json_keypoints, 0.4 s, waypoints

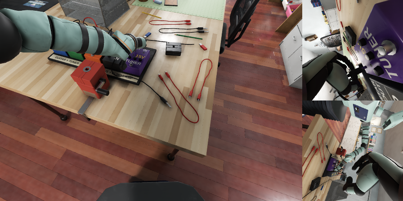R 498 -423 300, 68 44 -59, -46 88 13, 12, tips 14 22 90, 15 56 92, 6 36 63. L 744 56 92, 78 36 -51, -38 92 7, 3, tips 14 -27 90, 17 -48 91, 5 -38 53. Base. Head -1 44. Camera 191 -4 474, 54 -2 -84, -2 -100 0
{"right": {"points": [416.6, -475.9, 370.7, 505.5, -437.2, 298.3, 490.8, -409.1, 302.4], "thumb": [13.8, 21.9, 90.1], "index": [14.5, 56.4, 91.8], "middle": [5.5, 36.5, 62.7]}, "left": {"points": [650.4, 12.5, 153.7, 739.5, 66.5, 93.0, 748.5, 44.8, 91.4], "thumb": [13.9, -27.0, 89.8], "index": [16.9, -48.4, 91.4], "middle": [5.4, -37.8, 53.0]}, "base": [0.0, 0.0, 0.000], "head": [-0.024, 0.769]}

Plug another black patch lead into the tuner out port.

{"right": {"points": [417.3, -475.5, 370.1, 506.6, -437.2, 297.8, 491.6, -408.5, 301.9], "thumb": [13.7, 21.8, 90.1], "index": [14.5, 56.3, 91.8], "middle": [5.6, 36.5, 62.3]}, "left": {"points": [650.5, 14.3, 135.6, 740.2, 66.3, 74.5, 747.8, 47.8, 73.2], "thumb": [17.8, -49.5, 77.4], "index": [20.4, -27.1, 74.1]}, "base": [0.0, 0.4, 0.000]}
